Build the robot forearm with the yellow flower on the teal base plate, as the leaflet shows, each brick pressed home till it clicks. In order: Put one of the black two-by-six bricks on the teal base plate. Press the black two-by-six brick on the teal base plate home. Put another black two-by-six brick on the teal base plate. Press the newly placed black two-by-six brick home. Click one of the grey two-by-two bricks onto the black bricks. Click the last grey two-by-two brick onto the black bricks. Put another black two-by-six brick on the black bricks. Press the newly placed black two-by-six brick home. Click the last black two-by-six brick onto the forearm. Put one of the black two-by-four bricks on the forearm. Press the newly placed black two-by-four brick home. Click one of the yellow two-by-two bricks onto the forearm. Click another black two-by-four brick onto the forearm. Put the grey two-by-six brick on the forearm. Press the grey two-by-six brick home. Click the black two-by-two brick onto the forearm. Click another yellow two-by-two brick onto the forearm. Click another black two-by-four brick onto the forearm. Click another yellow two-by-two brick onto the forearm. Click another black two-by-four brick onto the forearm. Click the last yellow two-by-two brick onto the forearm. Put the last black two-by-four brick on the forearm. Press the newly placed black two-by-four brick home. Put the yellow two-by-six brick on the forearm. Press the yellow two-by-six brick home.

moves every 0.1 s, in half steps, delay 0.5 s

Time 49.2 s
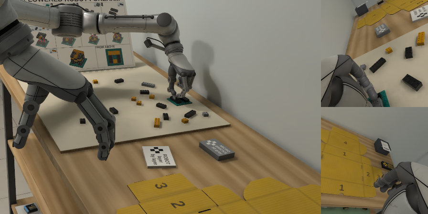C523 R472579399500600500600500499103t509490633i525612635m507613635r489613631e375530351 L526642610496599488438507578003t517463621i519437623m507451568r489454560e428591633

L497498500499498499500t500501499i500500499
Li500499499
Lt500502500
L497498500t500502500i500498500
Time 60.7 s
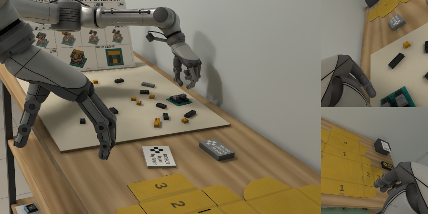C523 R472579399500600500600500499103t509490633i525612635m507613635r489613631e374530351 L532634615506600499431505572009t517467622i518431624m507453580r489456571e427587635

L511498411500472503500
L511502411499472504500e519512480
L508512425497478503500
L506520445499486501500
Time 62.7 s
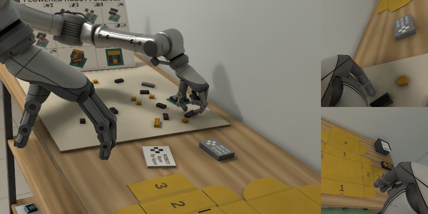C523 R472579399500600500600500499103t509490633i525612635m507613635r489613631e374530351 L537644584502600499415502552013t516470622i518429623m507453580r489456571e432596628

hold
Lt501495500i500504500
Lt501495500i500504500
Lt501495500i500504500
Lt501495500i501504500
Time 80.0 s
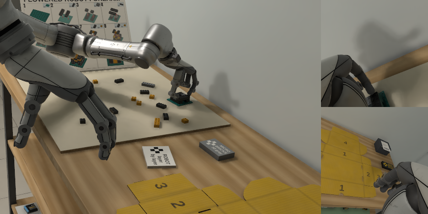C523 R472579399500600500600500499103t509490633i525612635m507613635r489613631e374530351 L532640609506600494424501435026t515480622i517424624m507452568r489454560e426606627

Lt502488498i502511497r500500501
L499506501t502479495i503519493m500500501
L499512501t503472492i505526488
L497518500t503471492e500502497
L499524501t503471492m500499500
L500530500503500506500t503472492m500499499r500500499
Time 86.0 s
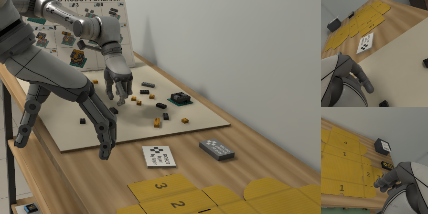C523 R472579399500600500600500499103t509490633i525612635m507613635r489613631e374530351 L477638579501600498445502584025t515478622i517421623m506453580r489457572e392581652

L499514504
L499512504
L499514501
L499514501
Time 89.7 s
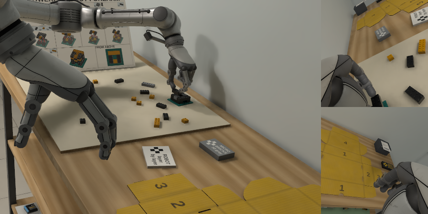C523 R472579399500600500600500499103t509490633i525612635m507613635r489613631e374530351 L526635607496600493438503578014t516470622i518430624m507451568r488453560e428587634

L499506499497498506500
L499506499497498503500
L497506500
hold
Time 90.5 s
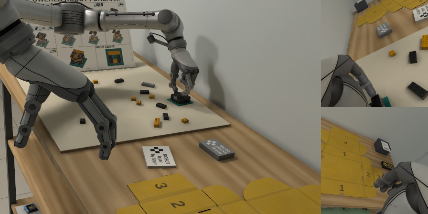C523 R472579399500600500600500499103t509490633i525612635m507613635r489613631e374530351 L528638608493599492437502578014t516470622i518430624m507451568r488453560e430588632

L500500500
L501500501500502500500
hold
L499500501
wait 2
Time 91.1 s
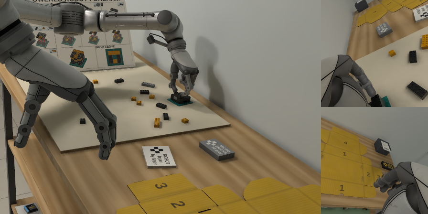C523 R472579399500600500600500499103t509490633i525612635m507613635r489613631e374530351 L528638608494600492437502577014t516471622i518430624m507451568r488453560e430589632

L497506500t502485495i502514494m500501501r501501501
L497512500t503477492i504522490m500501502
L497518500t503473490i505525488m500500501
L497524500t503473490i505525487
L497528500504500499500t503473490m500499499
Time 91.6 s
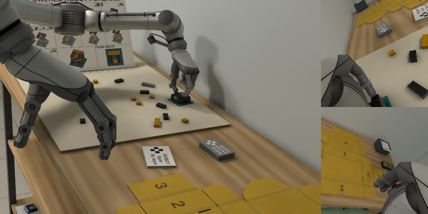C523 R472579399500600500600500499103t509490633i525612635m507613635r489613631e374530351 L528638608493599492437502578014t516470622i518430624m507451568r488453560e431589632

L497532500507500496500t503473490e492508503
L497532503497500506500t503473491r499499499
L499532504488500516500t503473491
L497532503496500507500t503473491
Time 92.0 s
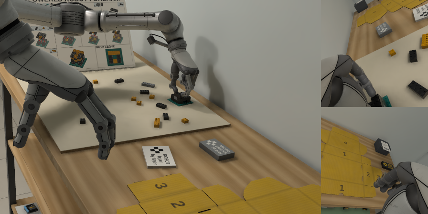C523 R472579399500600500600500499103t509490633i525612635m507613635r489613631e374530351 L528638608494600492437502578014t516470622i518429623m507452569r489454561e431589632

L494528500508502494500t503473491
L493520502506502494500t503472491
L496512501497500503500t503473491
L497504503497498506500t503473491
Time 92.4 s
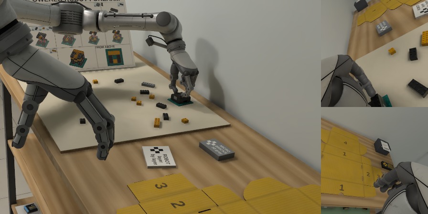C523 R471579399500600500600500499103t509490633i525612635m507613635r489613631e375530351 L528639608495600494437502578015t516471621i518430623m507451568r489454561e431589632

L496498501t502479494i503519492
L496498501500498500500t501493499i501507498
Lt500501499i500500499
Li500499499
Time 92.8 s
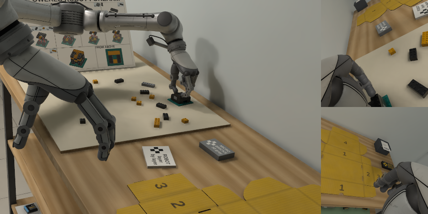C523 R472579399500600500600500499103t509490633i525612635m507613635r489613631e375530351 L528639608496600494437502578015t516472621i518430622m507451568r488453560e430589632

Lt500502499
Lt500502500i500498500
Lt499504500i499496500
Lt500502500
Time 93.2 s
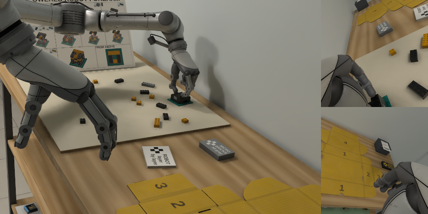C523 R472579399500600500600500499103t509490633i525612635m507613635r489613631e374530351 L528639608493599493436501577014t516471622i518430623m507451568r488453560e430588632

Li500496501m500501504r500502504
Lt500500501i500497501m500502508r500501505
L497496500m500502508r501501506
L497488500m500501507r501501506
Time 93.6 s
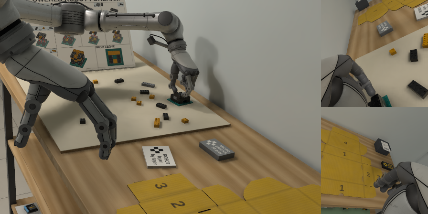C523 R472579399500600500600500499103t509490633i525612635m507613635r489613631e374530351 L528639608493599492436501577017t516473621i518429622m507451568r488453560e430588632

L499478499m500500505r500501505
L499468499r500502504
L499464499r500501503
L497474500
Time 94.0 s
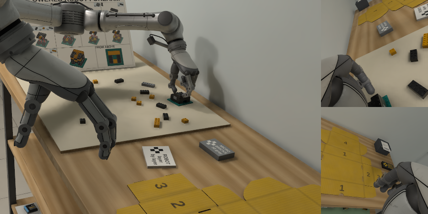C523 R472579399500600500600500499103t509490633i525612635m507613635r489613631e374530351 L528639608493599492436502577021t516475622i518424623m507453574r488454564e430588632

hold
L499498501
hold
L497500500t500498500i499501500
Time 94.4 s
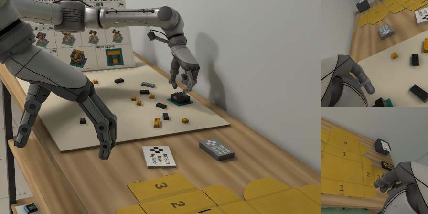C523 R472579399500600500600500499103t509490633i525612635m507613635r489613631e374530351 L528635608493600493436502577021t515475622i518423623m507453580r489456569e430586633

L497508500499500499500t501495500i500505500
L496514501499502496500t502492500i501508500
L497516503t501490500i501510500
L497514503t500497499i500502499
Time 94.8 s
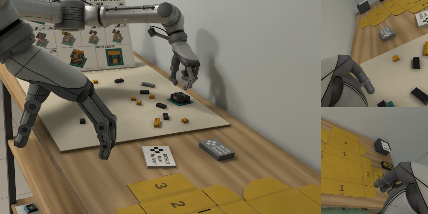C523 R472579399500600500600500499103t509490633i525612635m507613635r489613631e374530351 L528632608493599492436502577021t515475622i518423623m507453580r489456571e430585633

L497508500t501490497i502510496m500500498r500500498
Lt500498500i500502500m500500501r500501500
Lt500497501i500503501m500500501
L497500500t499501501m500500501r500500501
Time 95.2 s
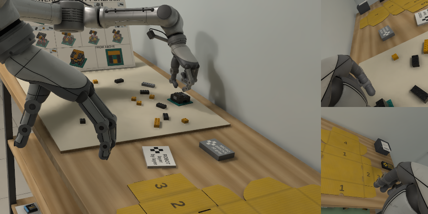C523 R472579399500600500600500499103t509490633i525612635m507613635r489613631e374530351 L528634608495600492437503577012t516469622i518429623m507453580r489456571e430586633

Lt501490497i502510496m500500498r500499498
Lt500499500i500501500m500499500r500499500
L499502499t500497499i500502499
L499506499t499505502i499496503m500500502
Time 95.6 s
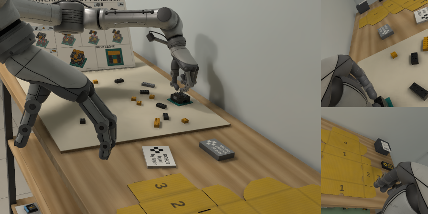C523 R472579399500600500600500499103t509490633i525612635m507613635r489613631e374530351 L528636608495600492437503577001t518462621i519436622m507453579r489457571e429587633

L497516500500500503500m500500501
L499522501502500507500
L500526500502500510500
L500536500503500508500
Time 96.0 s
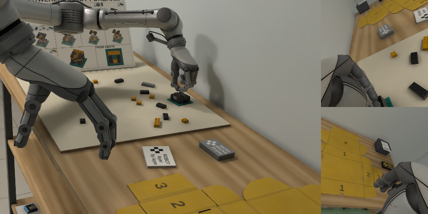C523 R472579399500600500600500499103t509490633i525612635m507613635r489613631e374530351 L528636609495600492437503577000t518458621i519439622m507453579r489456570e429588633

L497536500507500498500
L494534500511500488500t500498501i500500501m500500499r500500499e475510517
L493534504501502484500t500493499i500504499m500500497r500500497
L493534507488502486500t501488498i501509497m500500496
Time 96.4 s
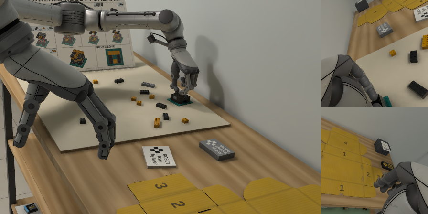C523 R472579399500600500600500499103t509490633i525612635m507613635r489613631e374530351 L528638608492599492437501577000t518461621i519438622m507453580r489456571e431588632

L496534507482500499500t501485497i502512495r500500497
L499530507483500512500t500490498m500500497r500500497
L497518503497502511500t499495500i501508497m500500497r500500497
L496506501510500504500t499497500i501507499
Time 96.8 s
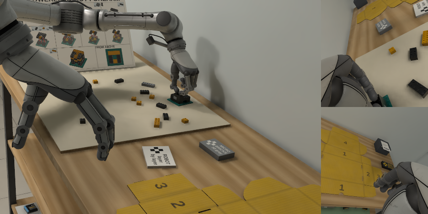C523 R472579399500600500600500499103t509490633i525612635m507613635r489613631e375530351 L528638608497600497436500577000t518462620i520440621m507453580r489456571e430588632

L494494503510500501500t499501501i500502500m500501500r500500501
L493482504t498510504i499493503m500500502r500500504
L494472503t497515503i498487503r500500506
L497468500i498487503m500500502
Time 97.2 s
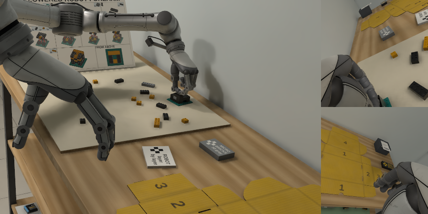C523 R472579399500600500600500499103t509490633i525612635m507613635r489613631e375530351 L528639608497599486437508577000t519454617i520442619m507453575r489456567e430590632

L499472499t499508501m500500502
L499476499m500500504
hold
L497494500
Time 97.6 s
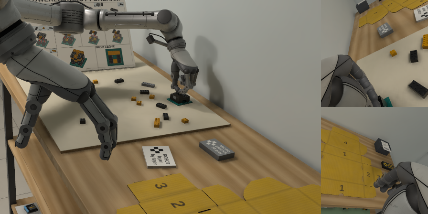C523 R472579399500600500600500499103t509490633i525612635m507613635r489613631e374530351 L528637609495600492437503577000t518459620i519440621m507453575r489456568e429588633

hold
hold
L482496507
L464492515
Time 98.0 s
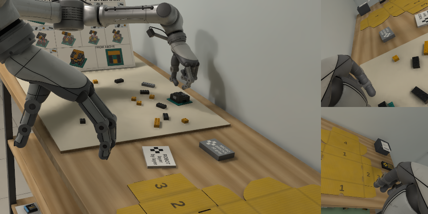C523 R472579399500600500600500499103t509490633i525612635m507613635r489613631e374530351 L528632608496600492437504577012t516470622i518429624m507453579r489456571e429585634

L442490525500502500500
L427490532501504499500
L409494540501506499500e419476550
L395498546501510499500e408470550
L389500549503510497500e403464546
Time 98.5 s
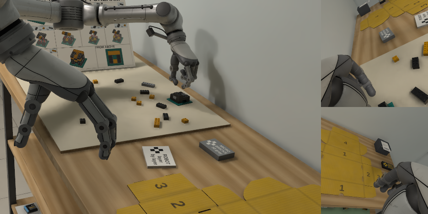C523 R472579399500600500600500499103t509490633i525612635m507613635r489613631e374530351 L527631609495600492437503577013t516470622i518429624m507453580r489456571e428585635

L386502549503512497500e405456539
L384502549501512499500e409444531
L386502549501512499500e407434524
L389502549501512499500e420424514
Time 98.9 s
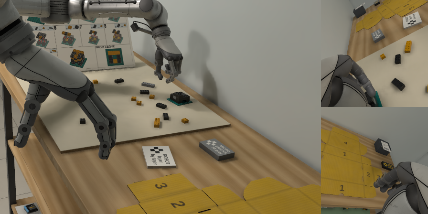C523 R472579399500600500600500499103t509490633i525612635m507613635r489613631e374530351 L512630616496600493439503579013t516470622i518429624m507453580r489456571e413582645

L393502547501510499500e431414506
L405508541501508499500
L417516534503506500500
L435526527501504501500
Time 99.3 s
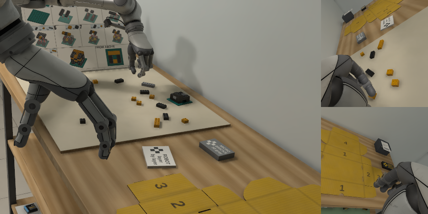C523 R472579399500600500600500499103t509490633i525612635m507613635r489613631e374530351 L488630626499600496446503584013t516470622i518429624m507453580r489456571e391571654

L452528521500504500500e483486497
L466524515e483514503
L475518509e482522505
L486508503
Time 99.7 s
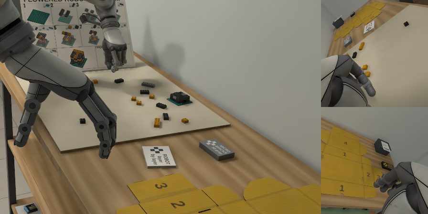C523 R472579399500600500600500499103t509490633i525612635m507613635r489613631e374530351 L466631636501600497452503588013t516470622i518429624m507453580r489456571e375552655

hold
hold
hold
L497498500
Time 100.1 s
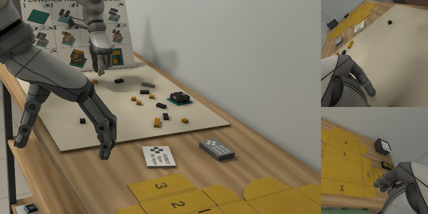C523 R472579399500600500600500499103t509490633i525612635m507613635r489613631e374530351 L455637641502600498454503589013t516470622i518429624m507453580r489456571e370547655

L496502501
L496510501
L497514500
L497512500
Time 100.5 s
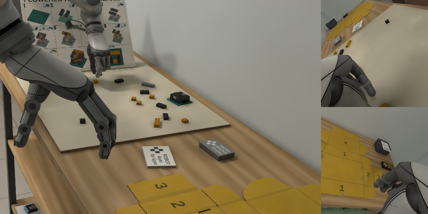C523 R472579399500600500600500499103t509490633i525612635m507613635r489613631e374530351 L454639641501600498454502589013t516470622i518429624m507453580r489456571e369548655

L497512500
L497512500
L497512500
L499508499
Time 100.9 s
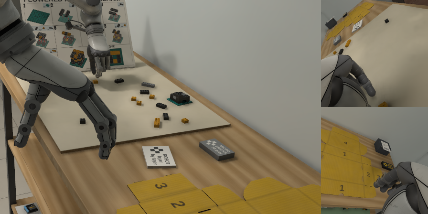C523 R472579399500600500600500499103t509490633i525612635m507613635r489613631e374530351 L453640642501600498454502589013t516470622i518429624m507453580r489456571e369550655

L499504499t500497500i500504500
Lt501496500i501505500
Lt501495500i501505500
Lt501496500i501505500
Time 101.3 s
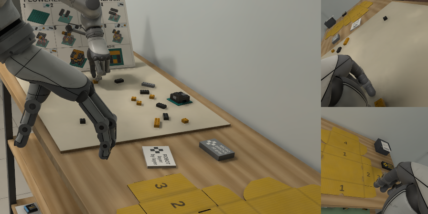C523 R472579399500600500600500499103t509490633i525612635m507613635r489613631e374530351 L453643642501600498454502589013t516470622i518429624m507453580r489456571e368553656

Lt500496500i500505500
Lt501496500i500505500
Lt500496500i500505500
Lt500499500i500502499
